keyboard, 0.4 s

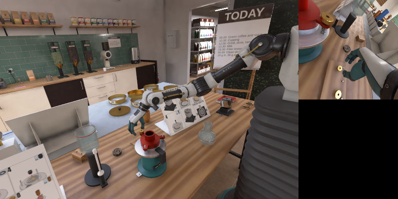R -105 490 706, 0 100 -1, -88 0 -47, 30, tips 15 24 124, 24 69 125, 6 69 126, -10 40 66, -22 39 60. Base. Camera 1380, -3 37 93, 100 7 0

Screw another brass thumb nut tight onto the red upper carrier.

> f7 w1 q1
